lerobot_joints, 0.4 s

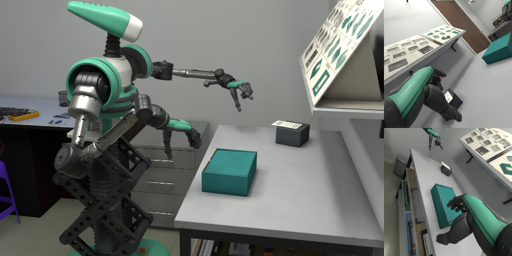R joints 4 42 35 120 86 -94 -36, 400 -349 142, 15 15 -98, 65 73 21, 78, tips 15 0 124, 21 93 126, 4 93 125, -13 93 122, -27 93 108. L joints 40 73 -37 105 132 -27 -63, 559 230 157, 47 -43 -77, -48 60 -64, 72, tips 15 12 123, 15 -106 124, 6 -44 74, -10 -40 66, -21 -39 60. Torso joints 254. Base. Camera 696 -1633 636, -19 93 -30, 98 20 -1
{"right_j1.pos": 3.7, "right_j2.pos": 42.4, "right_j3.pos": 34.7, "right_j4.pos": 119.8, "right_j5.pos": 86.3, "right_j6.pos": -94.0, "right_j7.pos": -35.8, "right_grip.pos": 81, "right_thumb_x.pos": 15.0, "right_thumb_y.pos": 0.4, "right_thumb_z.pos": 124.4, "right_index_x.pos": 21.2, "right_index_y.pos": 93.0, "right_index_z.pos": 125.7, "right_middle_x.pos": 4.1, "right_middle_y.pos": 93.4, "right_middle_z.pos": 125.5, "right_ring_x.pos": -12.7, "right_ring_y.pos": 93.4, "right_ring_z.pos": 121.6, "right_little_x.pos": -27.3, "right_little_y.pos": 93.4, "right_little_z.pos": 107.7, "left_j1.pos": 39.7, "left_j2.pos": 73.5, "left_j3.pos": -36.7, "left_j4.pos": 104.9, "left_j5.pos": 132.4, "left_j6.pos": -26.7, "left_j7.pos": -63.3, "left_grip.pos": 75, "left_thumb_x.pos": 14.9, "left_thumb_y.pos": 12.2, "left_thumb_z.pos": 123.0, "left_index_x.pos": 15.3, "left_index_y.pos": -105.7, "left_index_z.pos": 123.7, "left_middle_x.pos": 6.1, "left_middle_y.pos": -43.7, "left_middle_z.pos": 74.3, "left_ring_x.pos": -10.2, "left_ring_y.pos": -40.2, "left_ring_z.pos": 66.4, "left_little_x.pos": -21.3, "left_little_y.pos": -38.6, "left_little_z.pos": 59.9, "t1.pos": 254.0, "forward.pos": 0.0, "left.pos": 0.0, "turn_left.pos": 0.0}

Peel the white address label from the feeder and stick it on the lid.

{"right_j1.pos": 3.8, "right_j2.pos": 42.4, "right_j3.pos": 34.7, "right_j4.pos": 119.8, "right_j5.pos": 86.4, "right_j6.pos": -94.1, "right_j7.pos": -35.8, "right_grip.pos": 81, "right_thumb_x.pos": 15.1, "right_thumb_y.pos": 0.7, "right_thumb_z.pos": 124.3, "right_index_x.pos": 21.2, "right_index_y.pos": 92.4, "right_index_z.pos": 125.5, "right_middle_x.pos": 4.1, "right_middle_y.pos": 93.6, "right_middle_z.pos": 125.5, "right_ring_x.pos": -12.7, "right_ring_y.pos": 92.9, "right_ring_z.pos": 121.6, "right_little_x.pos": -28.0, "right_little_y.pos": 94.5, "right_little_z.pos": 107.1, "left_j1.pos": 25.9, "left_j2.pos": 56.9, "left_j3.pos": -21.8, "left_j4.pos": 98.1, "left_j5.pos": 130.9, "left_j6.pos": -16.8, "left_j7.pos": -67.1, "left_grip.pos": 75, "left_thumb_x.pos": 14.9, "left_thumb_y.pos": 12.4, "left_thumb_z.pos": 123.3, "left_index_x.pos": 15.1, "left_index_y.pos": -105.4, "left_index_z.pos": 124.4, "left_middle_x.pos": 5.8, "left_middle_y.pos": -43.5, "left_middle_z.pos": 74.9, "left_ring_x.pos": -10.4, "left_ring_y.pos": -40.2, "left_ring_z.pos": 67.0, "left_little_x.pos": -21.0, "left_little_y.pos": -38.6, "left_little_z.pos": 59.7, "t1.pos": 253.7, "forward.pos": 0.0, "left.pos": 0.0, "turn_left.pos": 0.0}
